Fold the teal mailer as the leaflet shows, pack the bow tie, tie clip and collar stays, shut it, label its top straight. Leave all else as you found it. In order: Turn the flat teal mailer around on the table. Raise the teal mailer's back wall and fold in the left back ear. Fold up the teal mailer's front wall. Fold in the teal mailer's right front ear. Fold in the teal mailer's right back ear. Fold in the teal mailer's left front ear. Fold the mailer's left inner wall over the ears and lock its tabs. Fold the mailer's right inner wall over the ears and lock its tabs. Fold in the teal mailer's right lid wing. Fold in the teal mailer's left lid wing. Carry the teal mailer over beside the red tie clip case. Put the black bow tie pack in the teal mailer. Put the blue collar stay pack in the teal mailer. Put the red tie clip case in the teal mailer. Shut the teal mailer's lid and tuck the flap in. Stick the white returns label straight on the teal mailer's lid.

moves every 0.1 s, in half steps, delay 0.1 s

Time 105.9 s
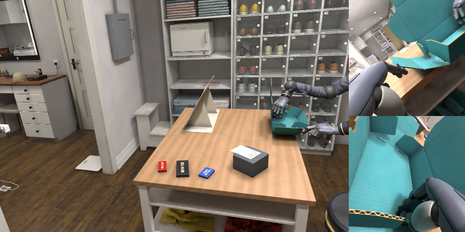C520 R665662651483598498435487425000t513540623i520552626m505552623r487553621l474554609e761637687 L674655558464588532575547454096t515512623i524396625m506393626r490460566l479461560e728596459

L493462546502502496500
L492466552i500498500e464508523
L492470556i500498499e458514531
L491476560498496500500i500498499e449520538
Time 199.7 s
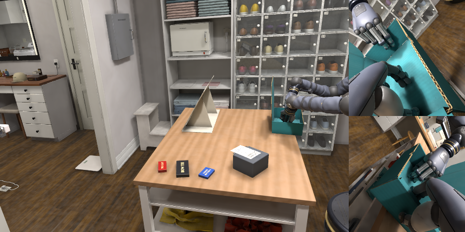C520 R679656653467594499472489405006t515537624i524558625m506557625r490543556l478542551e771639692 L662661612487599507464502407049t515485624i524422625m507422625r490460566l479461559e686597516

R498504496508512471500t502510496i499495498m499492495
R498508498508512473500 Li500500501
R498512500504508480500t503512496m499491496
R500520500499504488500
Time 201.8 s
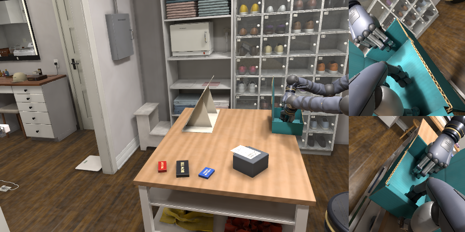C520 R680656652489599504462500407022t513527624i523564624m507565624r490543557l477542553e762635691 L662661612487599507464502407049t515485624i524422625m507422625r490460566l479461559e686597516

R500468504500500500500r500498510l501499503
R500440506500500504500i500502500r500499505l500500502
R503422510498502504500t500499500m500501500r500500503l500500502 Li500499500
R510430531490504505500
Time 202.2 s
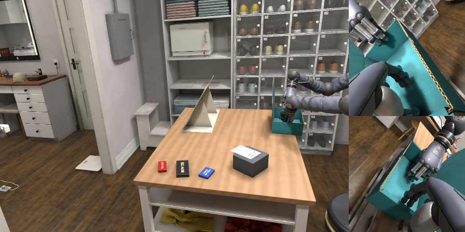C520 R681645653487599504462499407029t515525624i524569625m507569625r490540567l478540557e761632692 L662661612487599507464502407049t515485624i524422625m507422625r490460566l479461559e686597516

R514450551479508508500
R517466567471510508500l501499501 Lt501500501i500500501
R518474576469512508500
R518480580467512510500 Li500500501
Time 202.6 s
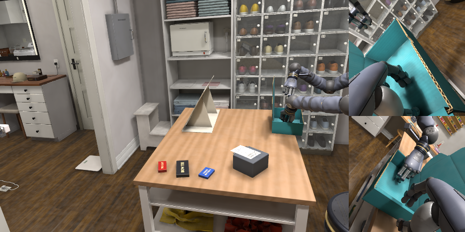C520 R685634664481598489457482412030t515524624i524569625m507569625r490541566l478540559e767630698 L662661612487599507464501407049t515485624i524422625m507422625r490460566l479461559e686597517

R512482577467512510500 Lt501499500
R491486567473512508500
R466494558477512506500
R434502545481512507500
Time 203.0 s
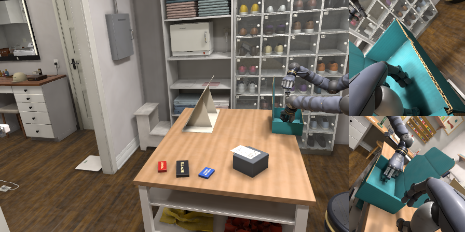C520 R686629679472591470452460422030t515524624i524569625m507569625r490541566l479539559e776632701 L662661612487599507464502407049t515485625i524422625m507422625r490460566l479461559e686597516

R413508535487512507500
R404510529490512505500
R406510523490510505500
R426508496494508504500 Li500499500
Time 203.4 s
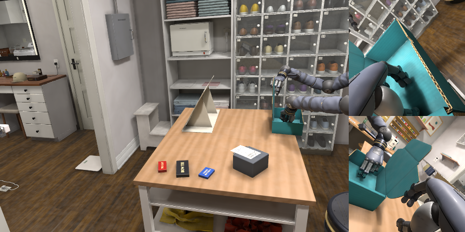C520 R669630686465586462448449432030t515524624i524569625m507569625r490541566l479539559e765629697 L662661612487599507464502407049t515485624i524422625m507422625r490460566l479461559e686597516

R448506468498504502500
R467504461 Lt501498500i500499501
R480504470 Li500499501
R489504485 Lt502499500
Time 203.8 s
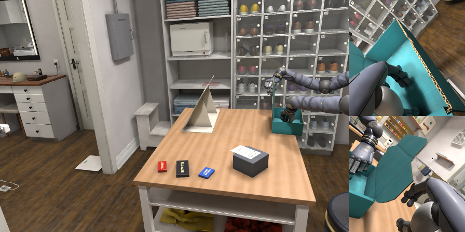C520 R659630680462584461447446434030t515524624i524569625m507569625r490541566l479539559e757628693 L662661612487599507464502407048t515485624i523422625m507422625r490460566l479461559e686597516

hold
hold
hold
R496504502
R500504500 Lt502498501
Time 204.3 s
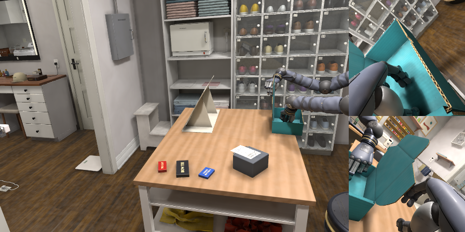C520 R659630679462584462447447434030t515524624i524569625m507569625r490541566l479539559e757628692 L662661612487599507464502407049t515485624i523422625m507422625r490460566l479461559e686597516

R508504495500502500500
R523504490502502502500
R537504483
R544506475502502502500
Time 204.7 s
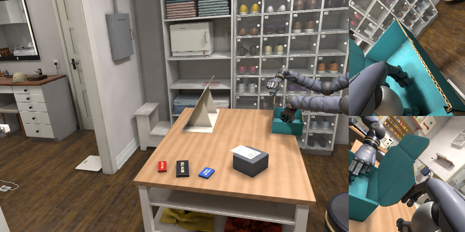C520 R663630677461584463447447434030t515524624i523569625m507569625r490541566l479539559e760631693 L662661612487599507464502407048t515485625i524422625m507422625r490460566l479461559e686597516

R542506471502502502500 Li501499501
R537504463504502504500
R528500454504502504500
R516496447504504504500 Lt502498500
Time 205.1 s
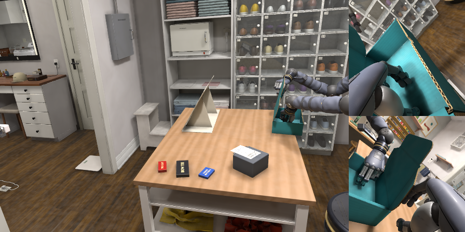C520 R673631671458584466447447434029t515524624i523567625m507569625r490541566l479539559e771638694 L662661612487599507464502407048t515485625i524422626m507422625r490460566l479461559e686597516

R500490444504506504500i501504501 Li500498500
R486486443506512504500i502504501
R474484446506522504500i502505501 Lt502498499i500498500
R464488451504530504500
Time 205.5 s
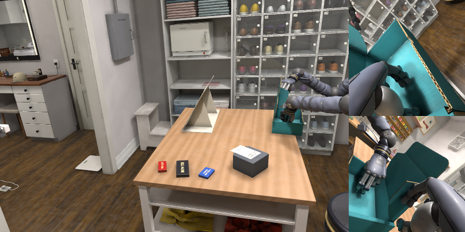C520 R673628660453584473443447437029t515524624i524569625m506566624r490541566l479539559e774641692 L662661612487599507464501407048t515485625i524422625m507422625r490460566l479461559e686597516

R453492456504532506500i500501500
R444498466506530504500i499498500m500505502
R440504475506528504500m500506502 Lt502498500i500498501
R445506486504522502500
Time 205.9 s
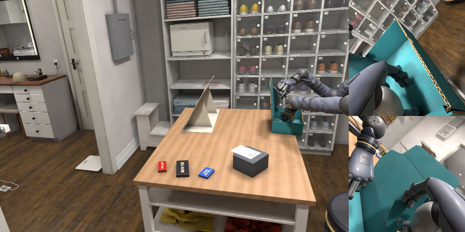C520 R664626652445582487432447449030t515524624i524570626m506567625r490541566l479539559e770644686 L662661612487599507464502407049t515485624i524421625m507422625r490460566l479461559e686597516

R458506493504516502500m500505501 Lt502498501
R472504498502510502500
hold
Rm500504501
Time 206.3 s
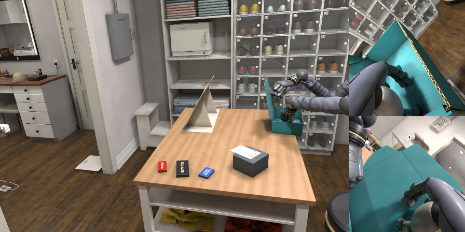C520 R657626650442582494428446456030t515524624i524569626m506569625r490541566l479539559e764645680 L662661612487599507464502407048t515484624i524421625m507422625r490460566l479461559e686597516

R492506501m500504501
hold
R498506504500498498500
R507506509500494498500
R525506518498486496500
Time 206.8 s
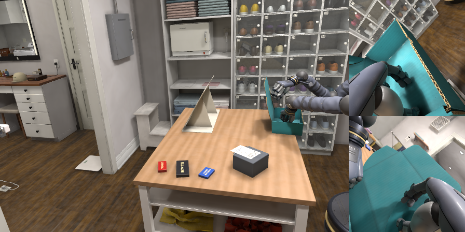C520 R658626650442582494429446455031t515524624i524569626m506570625r490541566l479539559e764645680 L662661612487599507464502407048t515484624i524421625m507422625r490460566l479461559e686597516

R546504530496478496500 Li501499501
R559504541494470496500e549488546 Lt502499501
R560506549494466494500m500499500
R546510558494468494500 Lt502499500i500499500
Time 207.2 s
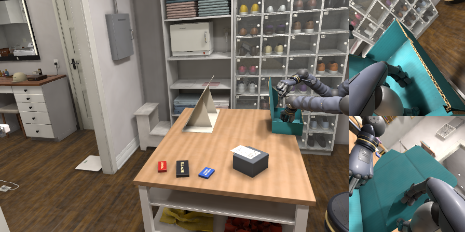C520 R668626655446582484435447446032t515524624i524569626m506572626r490541566l479539559e772643688 L662661612487599507464502407048t515485625i524422626m507422625r490460566l479461559e686597516

R523514566494470494500m500498500
R505514563494476494500m500498500
R496508546496484496500m500498499
R494506526498492498500
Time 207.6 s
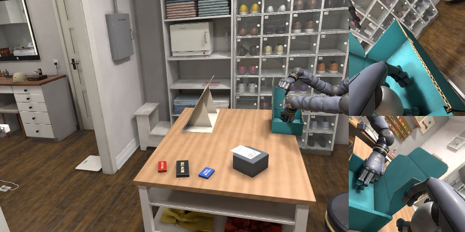C520 R675628667454583470446447435031t515524624i524569626m506571626r490541566l479539559e776639695 L662661612487599507464502407048t515485624i524422625m507422625r490460566l479461559e686597516

hold
hold
R496502502500500498500
hold
